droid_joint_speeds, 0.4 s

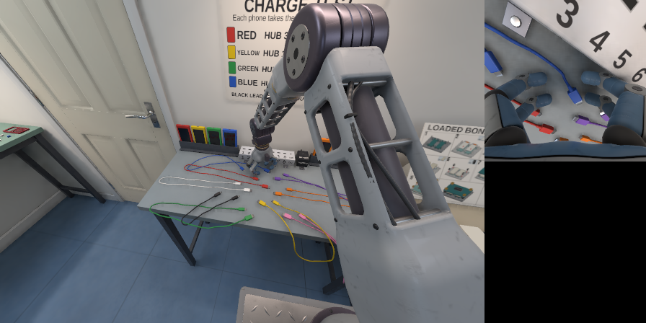R joints -20 48 94 -10 36 85, 849 190 849, 6 -8 -99, 54 -84 10, 46, tips 19 -32 130, 18 30 130, -18 38 130, -18 -29 129. Torso joints 438. Base. Head 9 42. Camera 281 202 1415, 73 11 -67, 15 -99 0

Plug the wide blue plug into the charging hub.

[0.00, -0.03, -0.01, 0.02, 0.04, -0.03, 0.73, 0.000, 0.030, -0.004, 0.000, -0.030, -0.010, 0.000, -0.061, -0.013, 0.000, 0.034, -0.009, 0.000, 0.000, 0.000, 0.000, 0.00, 0.00]
